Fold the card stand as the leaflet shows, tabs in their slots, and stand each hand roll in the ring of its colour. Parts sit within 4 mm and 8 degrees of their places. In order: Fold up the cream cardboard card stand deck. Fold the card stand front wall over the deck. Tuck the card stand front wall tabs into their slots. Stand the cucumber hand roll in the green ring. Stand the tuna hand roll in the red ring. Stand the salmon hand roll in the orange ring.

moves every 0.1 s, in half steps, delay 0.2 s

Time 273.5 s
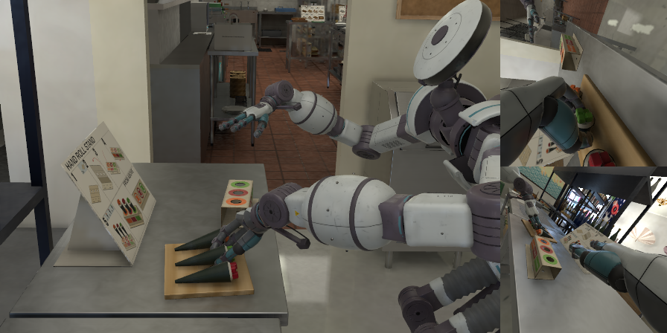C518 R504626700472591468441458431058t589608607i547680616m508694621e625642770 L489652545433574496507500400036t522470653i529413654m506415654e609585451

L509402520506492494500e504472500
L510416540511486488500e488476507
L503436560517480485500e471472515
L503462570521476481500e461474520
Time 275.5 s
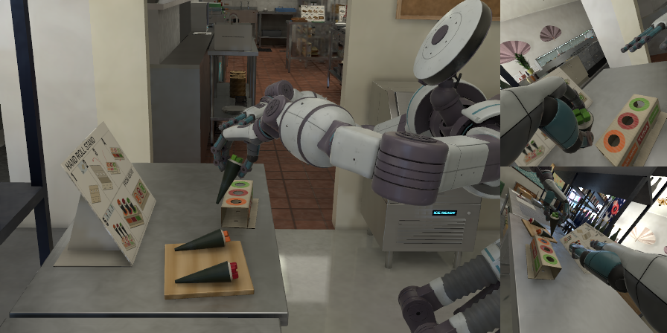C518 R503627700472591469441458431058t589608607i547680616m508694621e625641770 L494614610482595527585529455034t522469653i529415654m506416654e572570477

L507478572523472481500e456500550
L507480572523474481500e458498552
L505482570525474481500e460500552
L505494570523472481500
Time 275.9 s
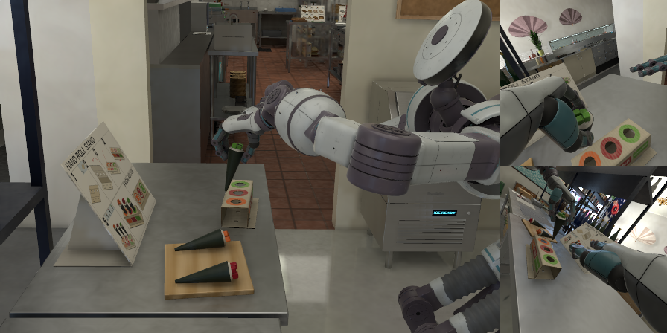C518 R503626700472591469441458431058t589608607i547680616m508694621e625641770 L495609626489591540595522477034t522469653i529415654m506416654e563570487

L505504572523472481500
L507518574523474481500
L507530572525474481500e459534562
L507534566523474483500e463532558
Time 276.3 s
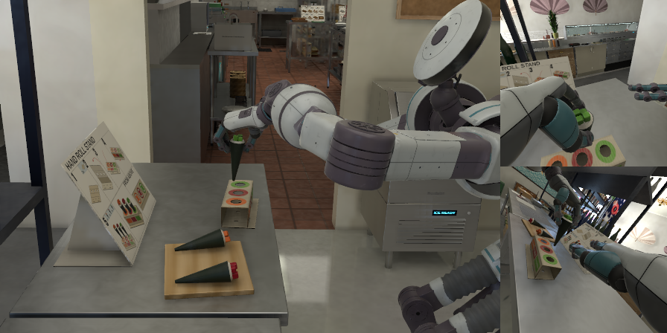C518 R504626700472591469441458431058t589608607i547680616m508694621e625642770 L496610641492584553600510499034t522469653i529415654m506416654e555573499

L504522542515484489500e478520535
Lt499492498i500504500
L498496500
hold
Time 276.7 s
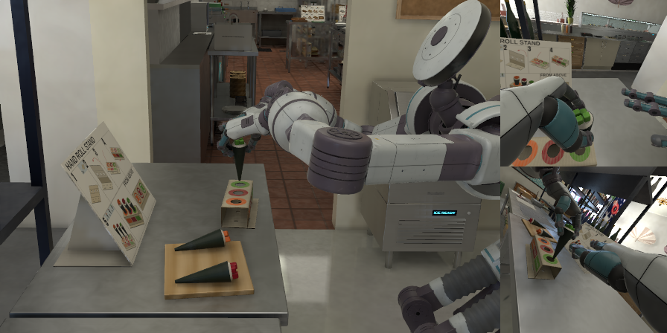C518 R503626701472591468441458431058t589608607i547680616m508694621e625642770 L497614651493579562599500511034t522469653i529415654m506416654e550577507

L502504500498500502500
L506518506486500503500
L510536510474500503500
L510550510476500503500e484486535
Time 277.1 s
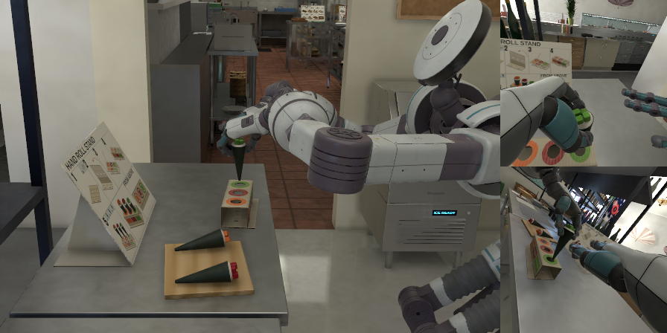C518 R503627700472591469441458431058t589608607i547680616m508694621e625642770 L497615650492581559599502511033t521469653i529415654m506416654e549577508

L504558504486500501500
L502558498
L500554496
L500540498e498520502
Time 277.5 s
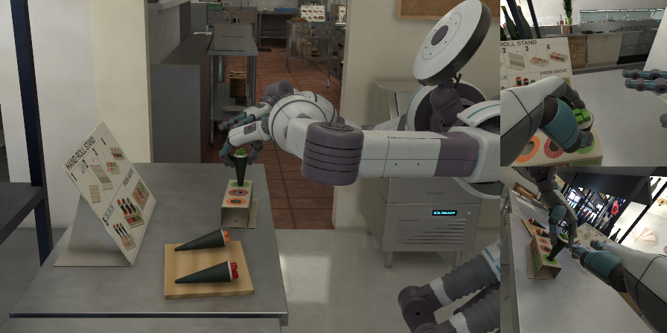C518 R504627700472591468441458431058t589608607i547680616m508694621e625642770 L499627652491587549599504511033t521469653i529415654m506416654e546578513

L500528502
L500510502
hold
Li500505499m500505499
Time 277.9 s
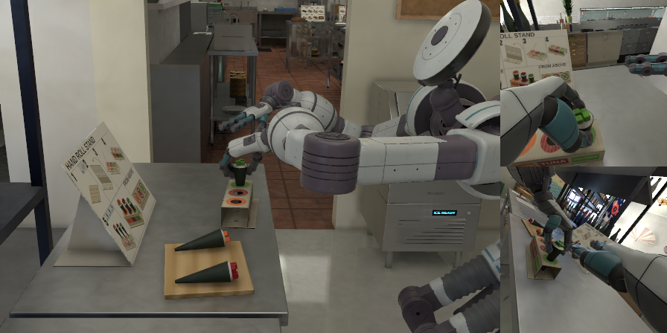C518 R504626700472591468441458431058t589608607i547680616m508694621e625642770 L499633651491587549599504511033t521468653i529415654m506416654e546581513

hold
hold
L500496500
L500490500
L500488502500500502500
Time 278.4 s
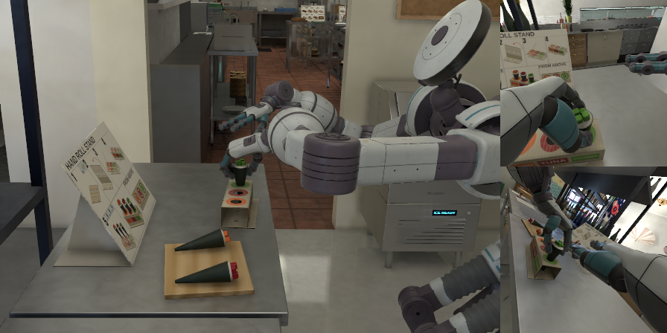C518 R504627700472591468441458431058t589608607i547680616m508694621e625642770 L499633651491587549599504511032t521469653i530416654m505416654e546581513

L502490502502500502500
L502496502502500502500
L500502500
L500508502
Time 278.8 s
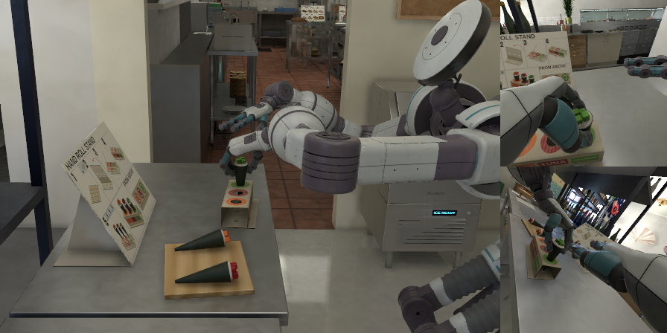C518 R504626700472591468441458431058t589608607i547680616m508694621e625642770 L499631652490586550599505511032t521469653i530416654m505416654e546581513

L500512502
L500512500
L500510498
hold
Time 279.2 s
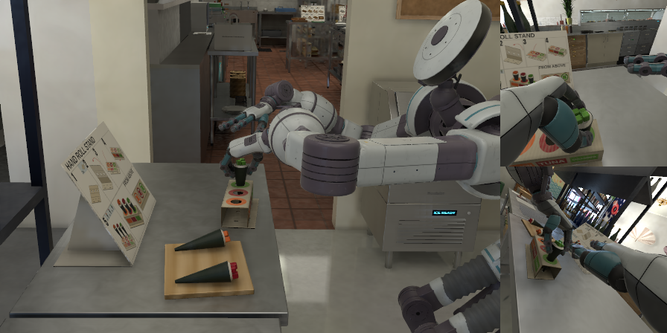C518 R504627700472591468441458431058t589608607i547680616m508694621e625642770 L499633652490586550599505511032t521469653i530416654m505416654e546582513

L500506500
hold
hold
L500496500
L500488500e500488502
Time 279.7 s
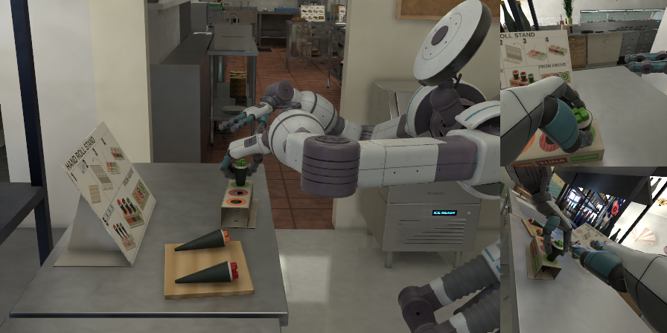C518 R504626700472591468441458431058t589608607i547680616m508694621e625642770 L499633652490586550599506511031t521468653i530416654m505417654e546583513

L500486502498502500500e500482504
L500490504494502500500
hold
L498502502496500500500
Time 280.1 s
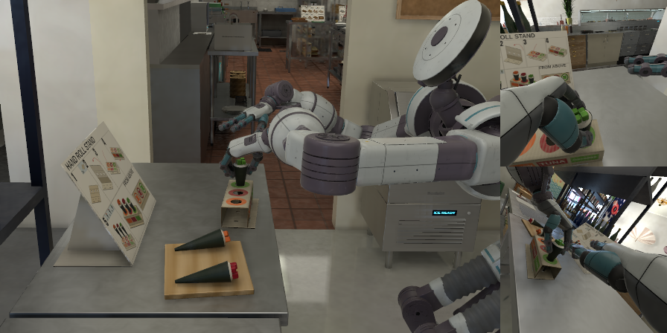C518 R503626700472591468441458431058t589608607i547680616m508694621e625642770 L499632652490587549599505510032t521468653i530416654m505416654e546580514

L498510500
L500512500
L502512500
L500510500
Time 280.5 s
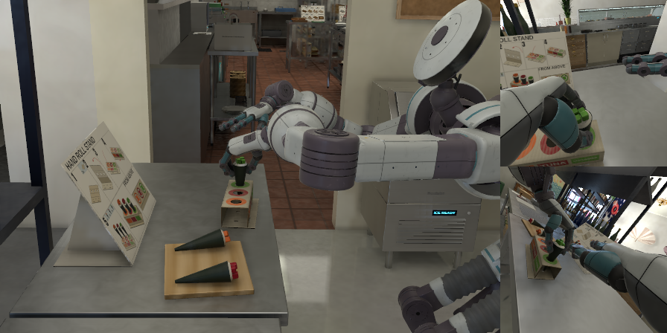C518 R504627700472591468441458431058t589608607i547680616m508694621e625642770 L498632652490588547599506510032t521468653i530416654m505416654e545581515

L500506500
hold
hold
hold
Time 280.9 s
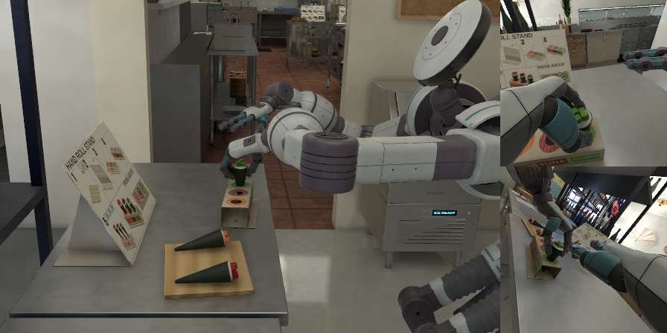C518 R504626700472591468441458431058t589608607i547680616m508694621e625642770 L499634652490588547599506510033t521469653i530416654m505416654e545581515

Lt500496499i500501500m500502499
L500502500t499500500i500501500m500501500
Lt500501500i500499500m500499500
hold
Lt500501500i500498500m500499500
Lt500501500m500498500
Lt500505500i500495500m500494500
Lt500509500i500491500m500490500
Lt500511500i500489500m500488500
Lt500510500i500490500m500490500
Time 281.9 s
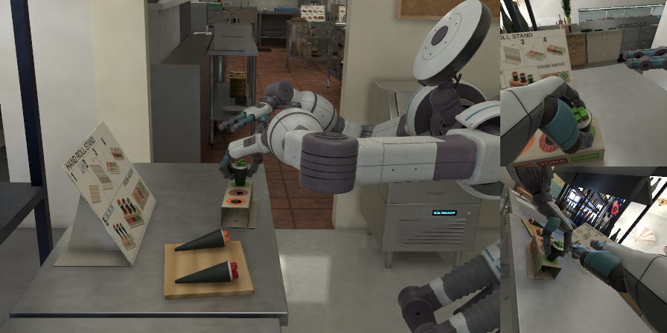C518 R504627700472591468441458431058t589608607i547680616m508694621e625642770 L499634652490588547599506510041t521473653i530412654m505411654e545582515

hold
hold
hold
hold
